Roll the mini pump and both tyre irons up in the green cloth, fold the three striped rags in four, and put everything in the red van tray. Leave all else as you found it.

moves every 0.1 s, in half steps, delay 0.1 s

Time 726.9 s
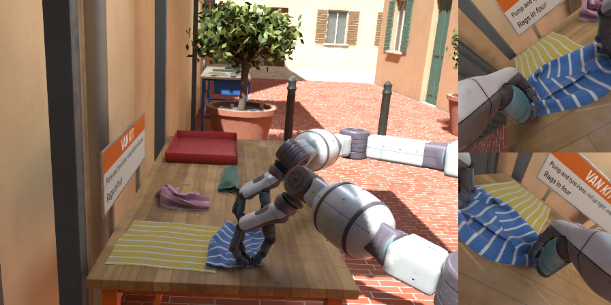C515 R525651591499600500400499499004t523550649i530572652m506576653e624604682 L524651532499600500600501497009t523453650i530426652m506421653e618614437

R494502501t500502500i500498500m500498500 L494502501t500493498i500505499m500504499
Rt500507498i500495499m500497500 L494502501t501488496i500509498m500505499
R497504500 L494502501t501490497i500507498
R497504500t500504499i500497499 Lt501492497
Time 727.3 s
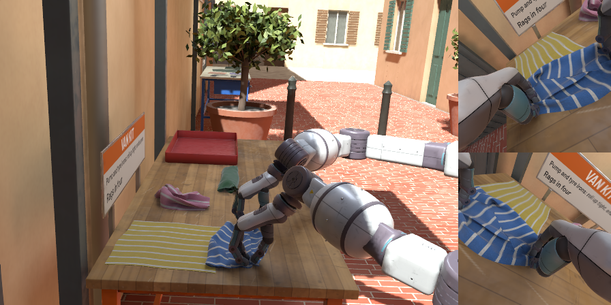C515 R524651591499600500400499499000t523551650i530570652m506573653e623604682 L523651532499600500600501497001t523449650i530429652m506426652e617614438

Rt500502500i500498500 L498502499t500493499i500505499
Rt500500501i500499500 Lt500496499i500504499m500501500
Rt500499501i500500501m500501501 Lt500499500i500503500
Rt499497501i500501501 Lt499502501i499501500m500500501
Rt499496502i500502501 Lt499503501i499500500
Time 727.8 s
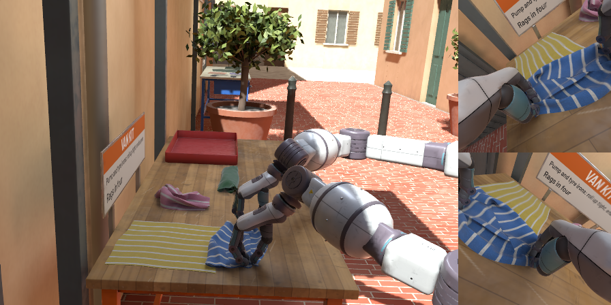C515 R524651591499600500400499499001t522551651i530570653m506573653e623604681 L523651532499600500600501497001t523449651i530429653m506427653e617614438

Rt499496502 Lt499504502i500499501
Rt500496501 Li500498501
hold
Rt500496501m500500501
Ri500502501 Lt499503501
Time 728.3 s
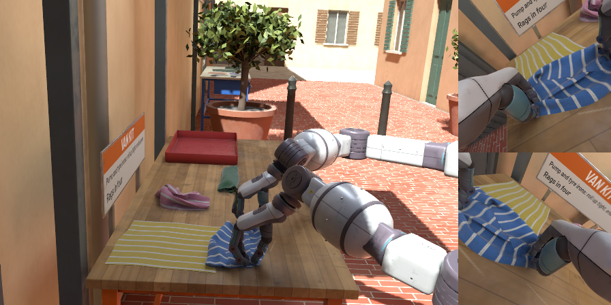C515 R524650591499600500400499499004t522547652i530571654m506573654e623604681 L523651532499600501600501497004t522451652i529428654m506427654e617614438

Rt500500501i499500500m500499500
R497506500t500503500i500498500 Lt499504501m500500501
Rt501508498i500495499m500497499 L497504500t500503501i500502501m500502501
Rt501513495i500492497m500495498 Lt500501500i500501500m500499500
Rt501510497i500493498m500496499 Lt501493498i500505498m500502499
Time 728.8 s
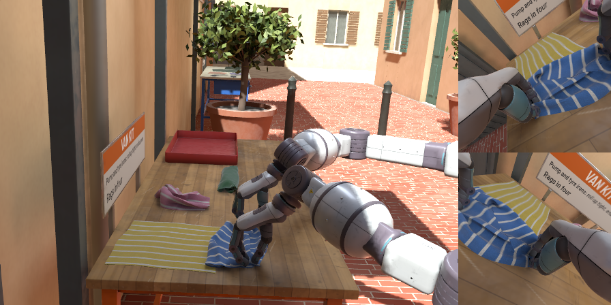C515 R523650591499600500400499499000t522550652i530569654m506571653e623604681 L522651532499600500600501497005t522453653i529428655m506427655e617614438

Rt501507498i500495499 Lt501487496i500508497m500504498
Rt502514495i499490497m500497499 Lt502482494i500511496m500506498
R497506500t502521492i499486495m500494498 L497504500t502478491i500514494m500507497
Rt502521491i499485494
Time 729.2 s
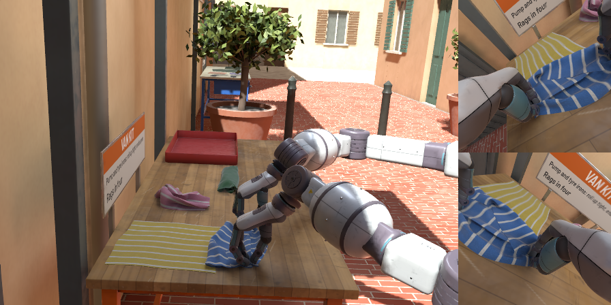C515 R523650591499600500400499499000t522551652i530569654m506568653e623604681 L522651532499600500600501497000t522449652i530430654m506430653e617614438

Rt503522491 Li499515494
Ri500484494m501495498
Lt503479491
hold
Rt503522491
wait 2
R499502502m500494498 L498500499
R497498500 L496496499
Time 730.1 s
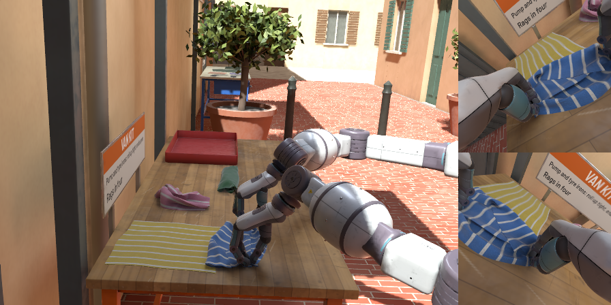C515 R523650591499600500400499499000t521552652i531568654m506567653e623604681 L522651532499600500600501497000t521448651i530430654m506431653e617614438

R497492500m500494497 L496490499
R498486499 L499484502
R498482499i498484493 L499482502
R498480499 L499482502
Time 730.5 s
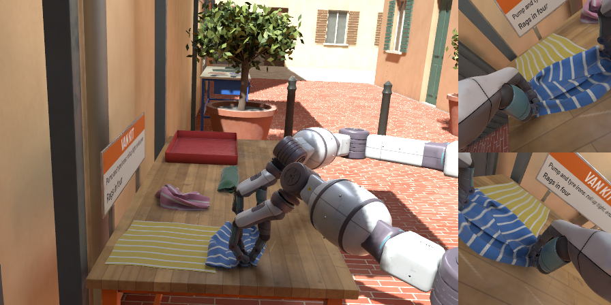C515 R523648591500600500400500499000t521552652i530568654m506566653e623603681 L522648532500600500600500497000t521448651i530430654m506431653e617613439

R498482499 L496482502
R497484500t504522491 L496482502
R497486500 L497486500
R498490499 L500490500
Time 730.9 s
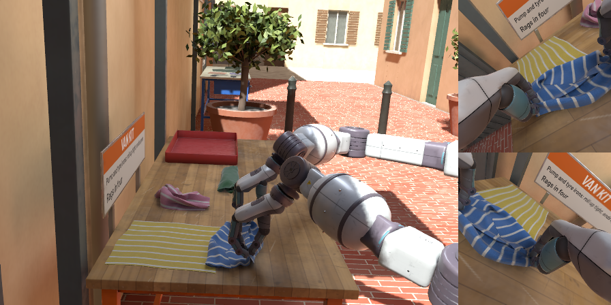C515 R522644591500600500400500499000t520552652i529568654m506566653e622602680 L521644532499600501600501497000t521448651i530430654m506431653e616611439

L500496500
hold
hold
hold
R497490500499500502500 L497492500499500502500
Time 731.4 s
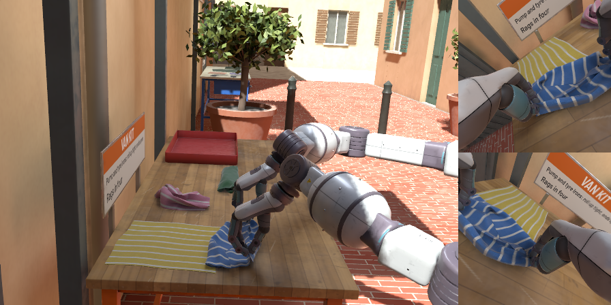C515 R522644591500600500400500499000t520552652i529568654m506566653e622602680 L521644532499600500600501497000t521448651i530430654m506431653e616611440

R492480501e498486499 L493482499
R486470502500500503500 L487470500500500503500e495478503
R484464500501500506500 L486462499501500506500
R486458499 L486456499
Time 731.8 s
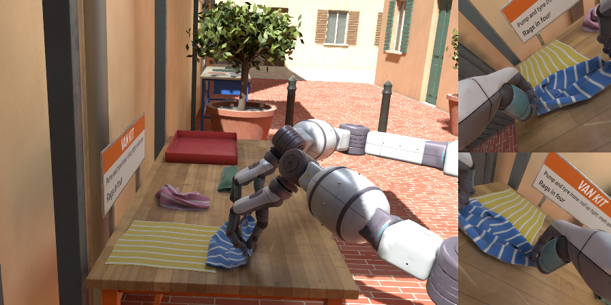C515 R519638591497600500400497499000t520552652i529568654m506566653e622599679 L518638532497600500600503497000t521448651i530430654m506431653e615607440

R487458500499500504500 L488458499500500503500
R489458501501500506500 L490458500501500506500
R492460501501500506500e498478496 L490458500501500506500
R496458499499500504500 L494458501501500506500
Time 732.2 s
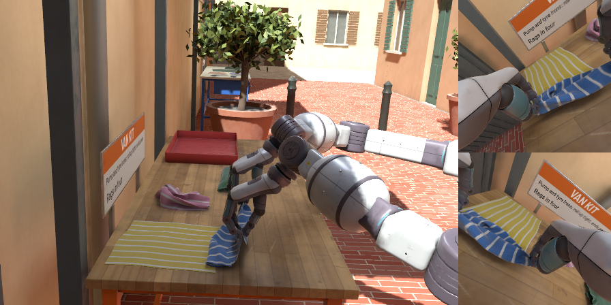C515 R517628591493600500400493499000t520552652i529568654m506566653e621595678 L516628532494600501600506497000t521448651i530430654m506431653e614604441

R497458500499500504500 L498458499501500506500
R499458502501500506500 L500458497499500504500
R500456500499500507500 L501456498499498507500
R503456500499500507500 L503456500499498507500e501478498
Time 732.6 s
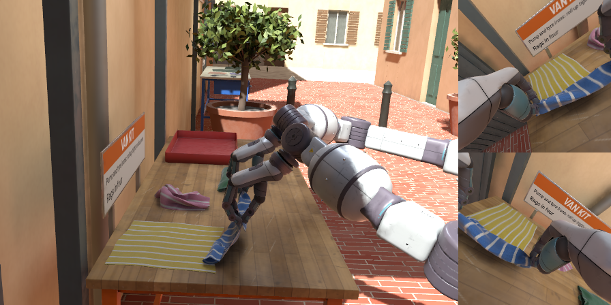C515 R516619591489599500401489499000t520552652i528568654m506566653e621592679 L515619532489599501599511497000t521448651i530430654m506431653e614600441

R506456499501500506500 L507456498501500506500e502476497
R506456499501500506500 L508456499501500506500e504478495
R506458499499500507500 L510458497499498507500
R507458501499500507500 L508458499499498507500
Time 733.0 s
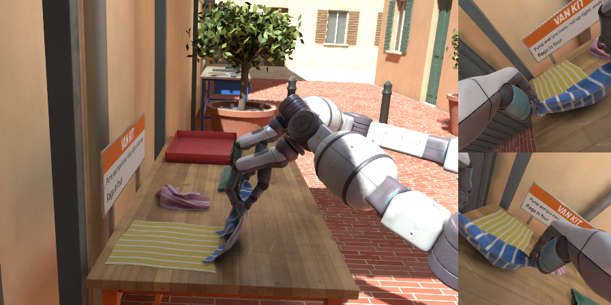C515 R517609591484599500401484499000t520552652i528568654m506566653e622588679 L517609531484599500599516498000t521448651i530430654m506431653e615596440

R507458501501500506500 L510458500499500507500
R507458501501500506500e506480505 L512458501501500506500
R508460499499500507500e506480505 L513460500501498506500
R513462500499500507500e506482505 L516462500499498507500
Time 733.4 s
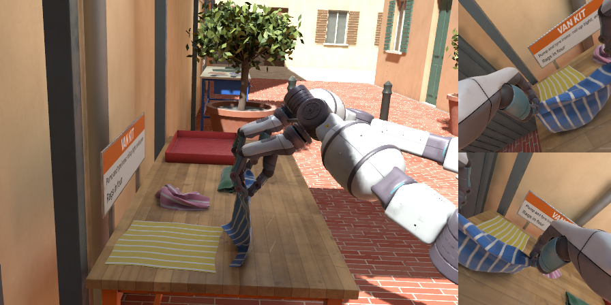C515 R519600591480598500402480499000t520552652i528568654m506566653e623585680 L519600531480598500598520499000t521448651i530430654m506431652e615593439

R517462501501500508500 L518462499499500507500e507478491
R522464502501500508500 L523462500499500507500
R526462500499500507500 L526462500501498508500
R531466499499500507500 L530468501501498508500
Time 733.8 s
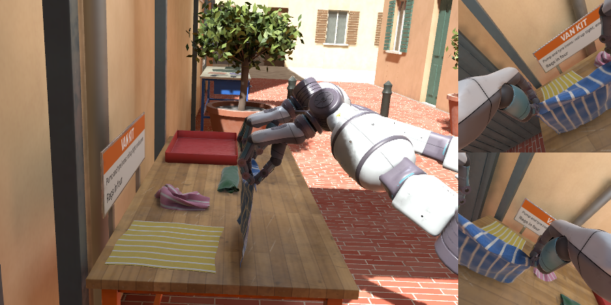C515 R523592591474596500404474499000t520552652i528568654m506566653e626582683 L524592531474596500596526500000t521448651i530430654m506431652e617589437

R530470501499500507500 L528468499499498507500
R526476500499500504500 L526474500499500504500
R519482502500500503500 L519482502500500503500
R510492500 L508492499
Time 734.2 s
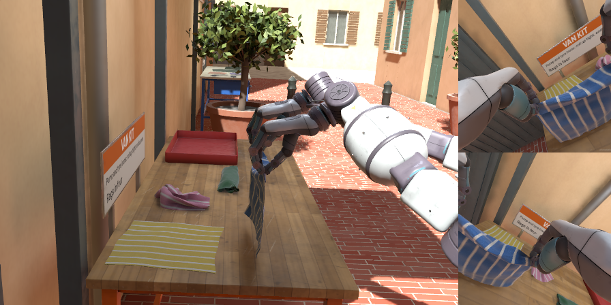C515 R529586591469595500405469499000t520552652i528568654m506566653e628580685 L529586531469595500595531500000t521448651i530430654m506431652e619587435

hold
hold
L500502500
hold
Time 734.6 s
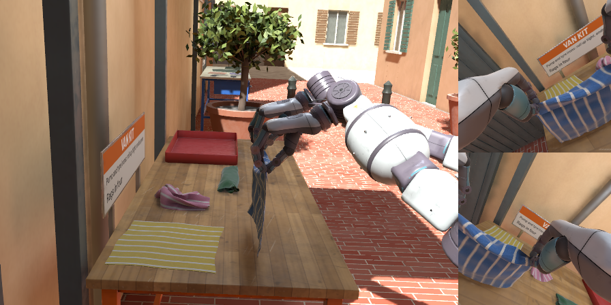C515 R529586591469595500405469499000t520552652i528568654m506566653e628580685 L529586531469595500595531500000t521448651i530430654m506431652e619587435

hold
hold
R500498500 L500500503
hold
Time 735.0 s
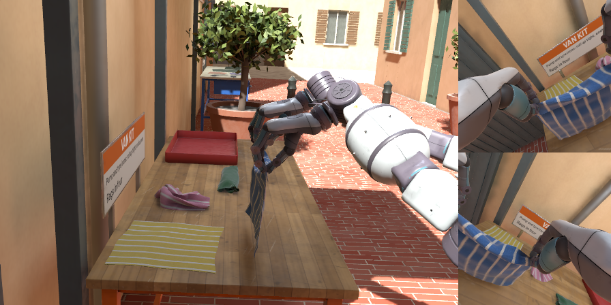C515 R529586591469595500405469499000t520552652i528568654m506566653e628580685 L529586531469595500595531500000t521448651i530430654m506431652e619587435

hold
hold
hold
hold
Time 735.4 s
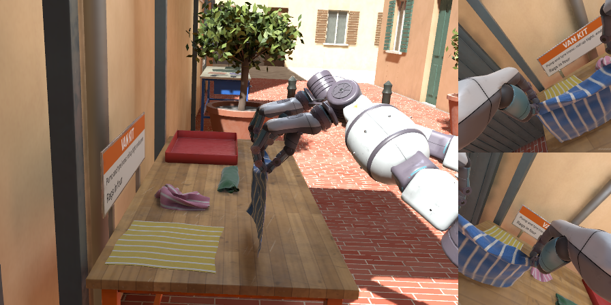C515 R529586591469595500405469499000t520552652i528568654m506566653e628580685 L530586531469595500595531500000t521448651i530430654m506431652e619587435

hold
hold
hold
hold
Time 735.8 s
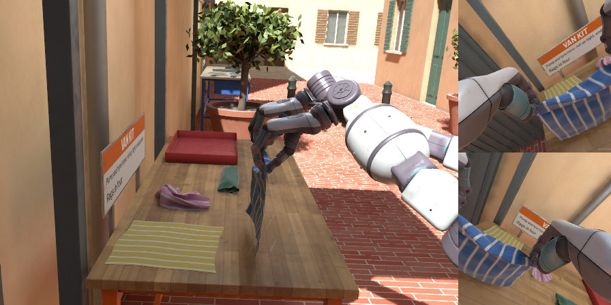C515 R529586591469595500405469499000t520552652i528568654m506566653e628580685 L530586532469595500595531500000t521448651i530430654m506431652e619587435

hold
hold
hold
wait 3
R512502501500500503500 L510500497500500503500
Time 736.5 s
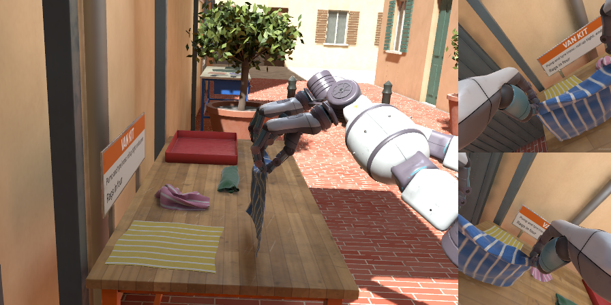C515 R529586591469595500405469499000t520552652i528568654m506566653e628580685 L530586531469595500595531500000t521448651i530430654m506431652e619587435

R522502505501500506500 L522500497499500507500
R533502506498500509500 L535502497500500510500e517502475
R542502508500500510500 L542502498500500510500e519500472
R543504506500500510500e525502530 L542504498500500510500
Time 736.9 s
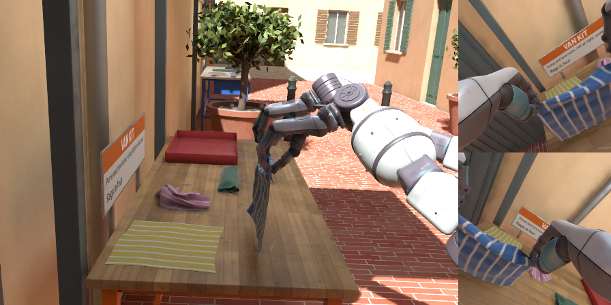C515 R534586592464593499407464500000t520552652i528568654m506566653e632582690 L535586531464593500593536500000t521448651i530430654m506431652e622588431

R540506504500500510500 L540508498500500510500
R534508502500500510500 L534508499500500510500
R532510502501500508500 L531510499499500507500
R529512502501500506500 L528512499499500504500
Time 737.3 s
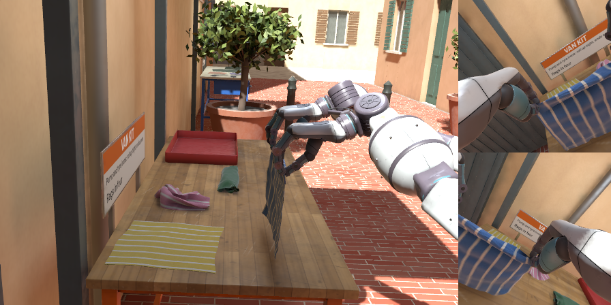C515 R542587593457590500410457500000t520552652i528568654m506566653e637584695 L543588530457590500590543500000t521448651i530430654m506431652e625590426

R527516501499500504500 L526514500500500503500
R523518500 L523516500500500503500
R520518500 L520518500500500503500
R510518500500500500500 L511520499
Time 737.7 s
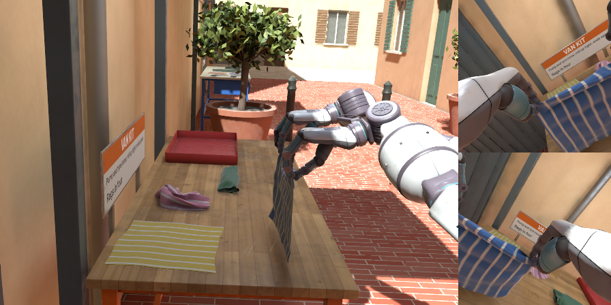C515 R548591593454589499411454500000t520552652i528568654m506566653e640586698 L548591530454589500589546500000t521448651i530430654m506432652e627593424

R503520500 L503520500500500497500e504502495
R493522499501500496500 L492520501499500494500
R484520500501500493500 L484520500499500494500
R480522500501500493500e494498495 L480522500501500493500
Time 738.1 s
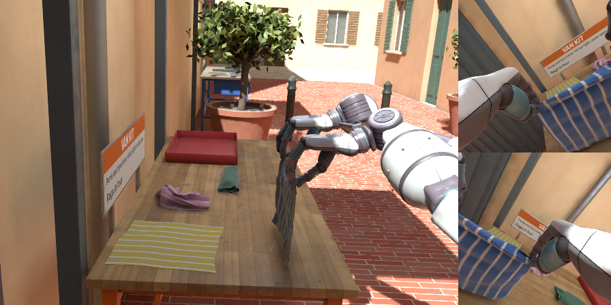C515 R548595593456590500410456499000t520552652i528568654m506566653e639588697 L549595531456590500590544500000t521448651i530430654m506432652e627594424

R477522500501500493500 L477522500501500493500
R477520500501500493500 L477522500501500493500
R477522500499500492500 L476522501501500493500
R473524499499500492500 L473524499499500492500
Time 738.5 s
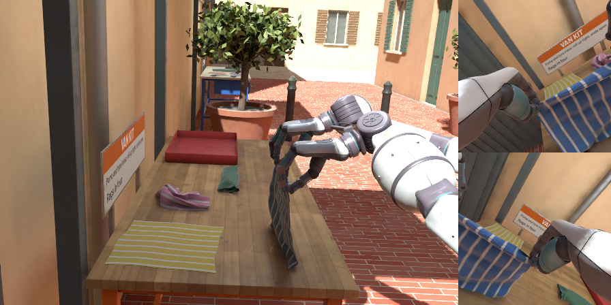C515 R543600593461592500408461499000t520552652i528568654m506566653e637588695 L544600530461592500592539500000t521448651i530430654m506431652e625596426

R470524499501500493500 L470524499499500492500e494502508
R467526500501500493500 L467526500501500493500
R467526500499500494500 L467526500499500494500
R467526500499500494500 L467528500499500494500
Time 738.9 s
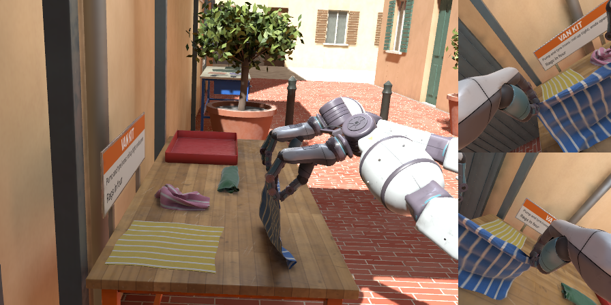C515 R537606593467594500406467499000t520552652i528568654m506566653e634590693 L537606530467594500594533500000t521448651i530430654m506431652e623597428

R466526501501500493500 L466526498501500493500
R466526501501500493500 L467526500501500493500
R467526500501500493500 L467524500501500493500
R470526499499500494500e487502487 L469526501501500493500e493502509
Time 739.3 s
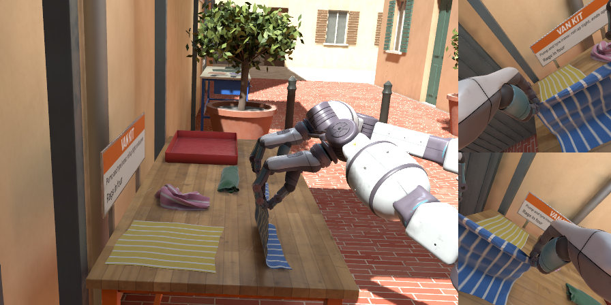C515 R530612593472596500404472499000t520552652i528568654m506566653e630592689 L530612530472596500596528500000t521448651i530430654m506431652e621600431

R470526499499500494500 L470526499501500493500
R469524501501500493500 L470524499501500493500
R470524499499500492500 L470524499501500493500
R470526499499500492500 L470528499499500494500
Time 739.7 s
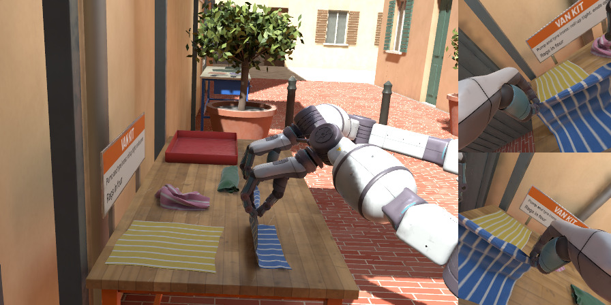C515 R523617593478598500402478499000t520552652i528568654m506566653e627593686 L524617530478598500598522500000t521448651i530430654m506431652e619601434

R470526499501500493500 L470528499499500494500
R470526499501500493500 L470526499501500493500
R472526501499500494500 L472524501501500493500
R476520501501500496500 L476520501499500494500
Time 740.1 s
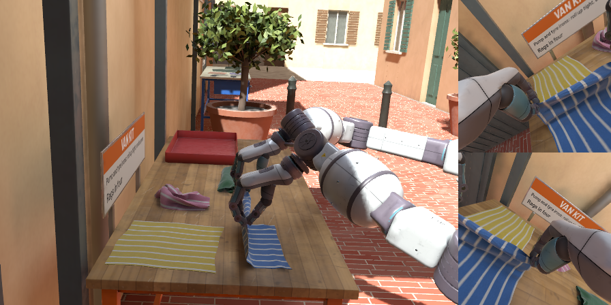C515 R517623593484599500401484499000t520552652i528568654m506566653e623595682 L517623530484599500599516500000t521448651i530430654m506431652e616603438

R484514500500500497500e491496488 L484514500500500497500
R493506499 L493506499
hold
hold
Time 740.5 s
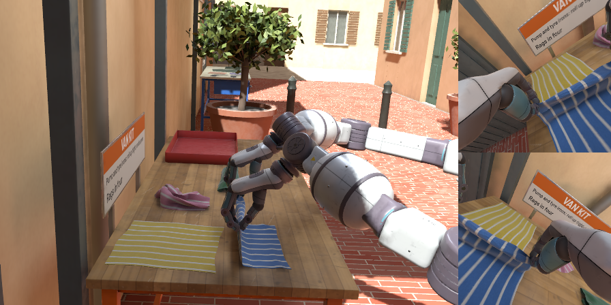C515 R514626593486599499401486499000t520552652i528568654m506566653e622595680 L514626530486599500599514500000t521448651i530430654m506431652e615603440

hold
hold
hold
hold
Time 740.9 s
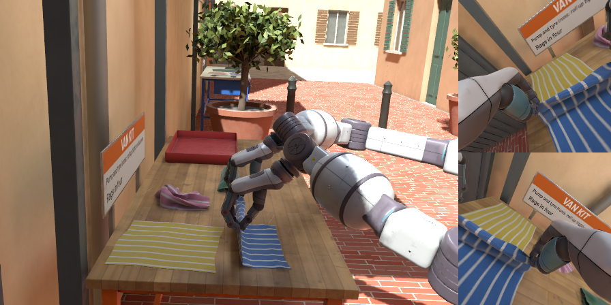C515 R514626593486599499401486499000t520552652i528568654m506566653e623595680 L514626530486599500599514500000t521448651i530430654m506431652e615603440

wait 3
R496508502501500496500 L496508499501500496500
R492516501501500493500 L493516499501500493500
R491524498500500490500 L490524500500500490500
R494526498501500486500 L494526501500500487500
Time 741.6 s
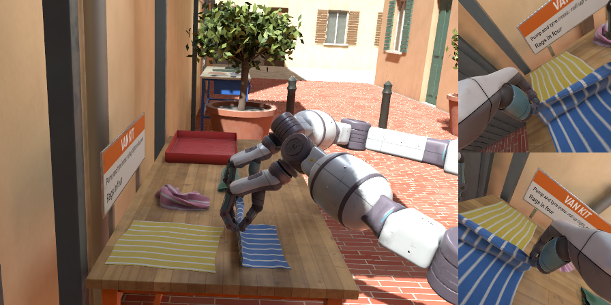C515 R513628593489599500401489499000t520552652i528568654m506566653e621595678 L513628530489599500599511500000t521448651i530430654m506431652e614604441

R503522500501500486500 L503522500500500484500
R513518500500500487500 L513518500500500484500
R524516501500500487500 L523514500500500487500e500492497
R530514501500500487500e502498504 L530512501499500489500e503496492
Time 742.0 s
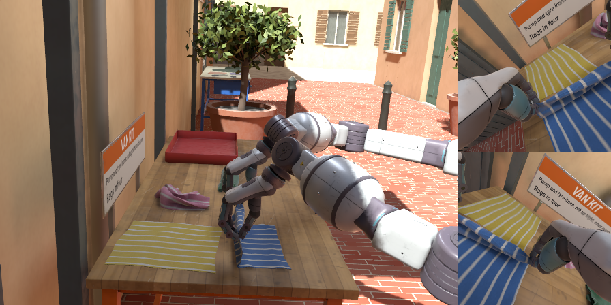C515 R515633593500600500400500499000t520552652i528568654m506566653e620596677 L515633530500600500600500500000t521448651i530430654m506431652e613604443

R530512501500500487500 L531512499499500489500e504504495
R527512501500500490500 L528514499501500488500e504504495
R527516501500500490500 L527518498500500490500
R526518500500502490500 L526516500499500492500
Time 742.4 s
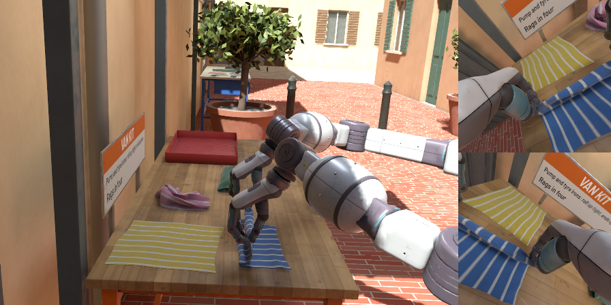C515 R522636593508600500400508499000t520552652i528569654m506566653e621596678 L522636530508600500600492500000t521448651i530430654m506431652e614605441

R526514500501500493500 L526514503501500493500
R526514500501500493500 L524514501501500493500
R521510499501500493500 L520512500501500493500
R516508500 L516508500499500494500
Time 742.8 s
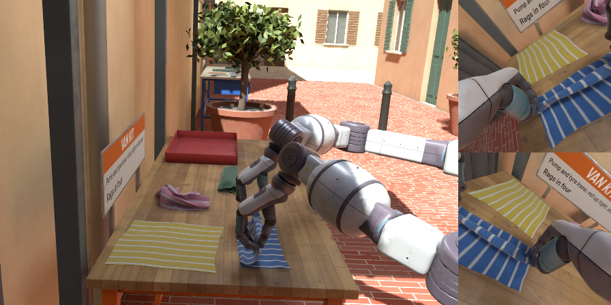C515 R528639593514599500401514500000t520552652i528569654m506566653e622597680 L528639530513599500599487500000t521448651i530430654m506431652e615607440

R507504501500500497500
hold
L500500500
hold
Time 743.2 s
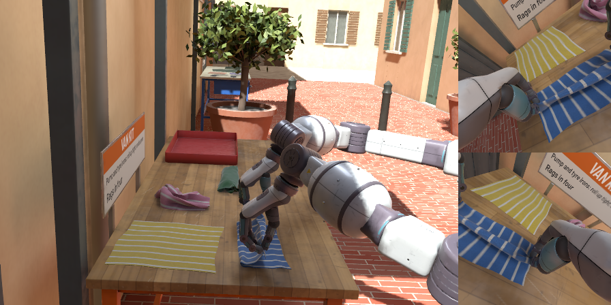C515 R529640593516599500401516500000t520552652i528569654m506566653e622598680 L529640530515599500599485500000t521448651i530430654m506431652e615607440

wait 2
R496496499 L497494500
R492490501500500503500 L492488501500500503500
R486484499501500506500 L487482500501500506500
R483480499501500508500 L484478500501500508500
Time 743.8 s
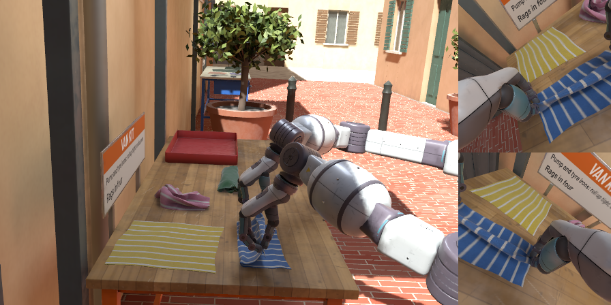C515 R528639593514599500401514500000t520552652i528569654m506566653e622597679 L528639530514599500599486500000t521448651i530430654m506431652e615606440

R480478500500500510500 L483476499500500510500
R477480500498500509500 L482478501500500510500
R476484501499500507500 L479480501500500510500e498488503
R474484500501500508500 L477484500501500508500e498488503
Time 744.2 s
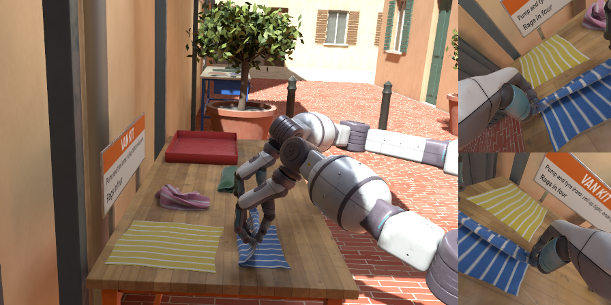C515 R523634593508600500400508500000t520552652i528569654m506566653e621596678 L524634530507600500600493500000t521448651i530430654m506431652e615604441

R474484500501500508500 L476484499499500507500e496490505
R474484500499500507500e497490495 L473486499499500507500
R472486501499500507500 L472486501499500507500
R470486499499500507500 L473486499501500508500
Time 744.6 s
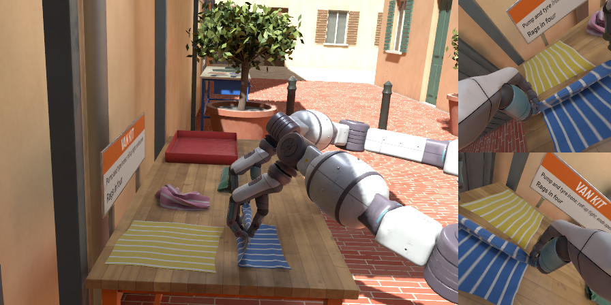C515 R517631593502600500400502500000t520552652i528569654m506566653e620594676 L518630530502600500600498500000t521448651i530430654m506431652e614602443

R473490499499500507500 L476490499501500508500
R476490499501500508500 L477496500499500507500
R477496500 L479500501
R480502502500500503500 L482506501
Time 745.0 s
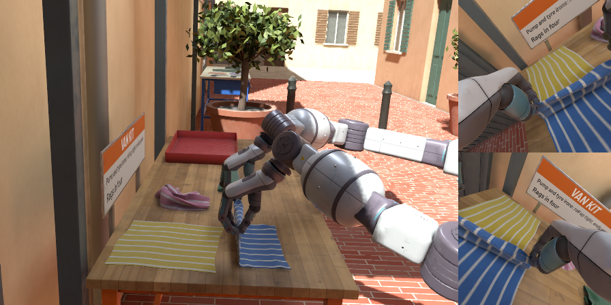C515 R511628593497600500400497499000t520552652i528569654m506566653e618594674 L512629530497600500600503500000t521448651i530430654m506431652e613602444

R482508501 L483510499
R483510499 L484512500
R486512499 L488512499
R493514499 L496512499
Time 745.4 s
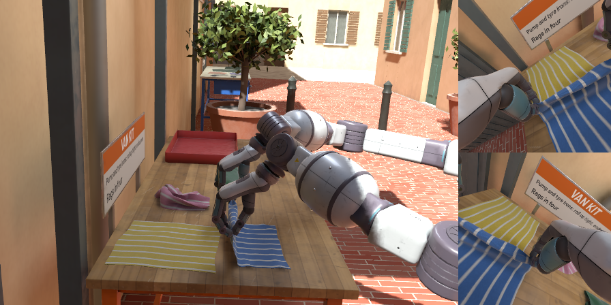C515 R506630593497600500400497500000t520552652i528569654m506566653e617595672 L509631531497600500600503500000t521448651i530430654m506431652e612604446

R500514500 L503512500501500498500
R504512501500500497500 L507512501501500496500
R510510500e503496505 L513510500
R516510500501500496500 L516510500500500497500
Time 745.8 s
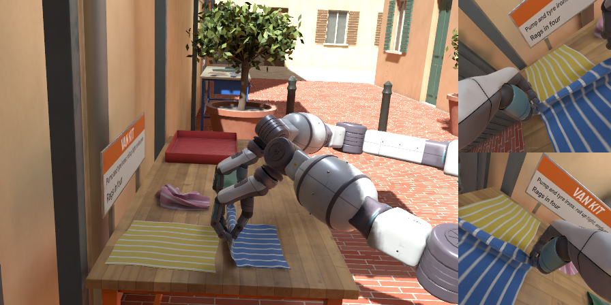C515 R507633593498600500400498499000t520552652i528569654m506566653e617596673 L509633530498600500600502500000t521448651i530430654m506431652e612605445

R520508500501500493500 L521508499499500494500e502496494
R521508499499500492500 L523506500499500492500e504496495
R524508501499500492500 L526508500500500490500e504500495
R527508501501500493500 L527510501500500490500e503498492
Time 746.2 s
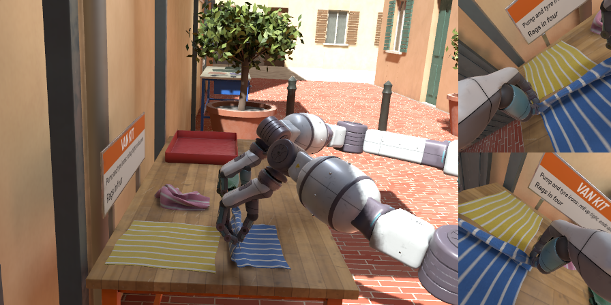C515 R511635593503600500400503499000t520552652i528569654m506566653e618596674 L514635530503600500600497500000t521448651i530430654m506431652e613605444

R530510501501500493500 L530508501500500490500
R530508501500500490500 L530508501501500493500
R530508501499500492500 L530510501501500493500
R532510498501500493500 L533512500501500493500
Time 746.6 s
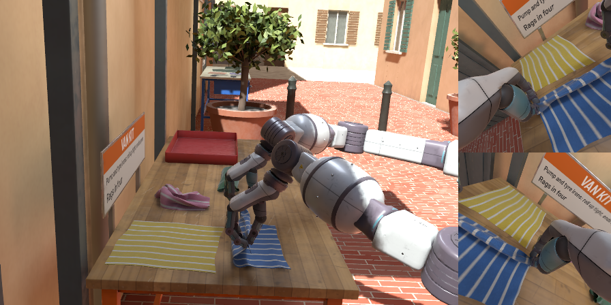C515 R518637593509600500400509499000t520552652i528569654m506566653e619597676 L521637531509600500600491500000t521448651i530430654m506431652e614606442

R533512500501500493500 L533510500501500493500
R533512500501500493500 L530510501499500494500
R524512501501500493500e507498508 L523512500499500494500
R517512501499500494500e502496501 L513514500499500494500
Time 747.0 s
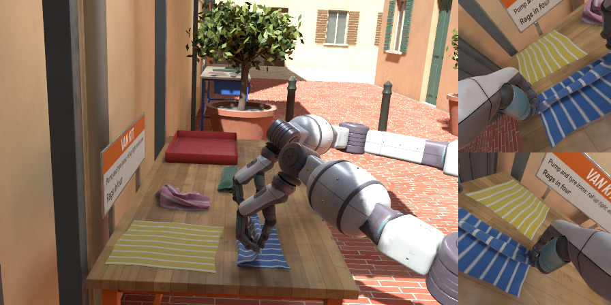C515 R525639593513599500401513499000t520552652i528569654m506566653e621598679 L528639531513599500599487500000t521448651i530430654m506431652e615607440

R506514499 L503516500
R498518499500500497500 L497518500500500497500
R493518499 L493516499
R490516500 L490514500
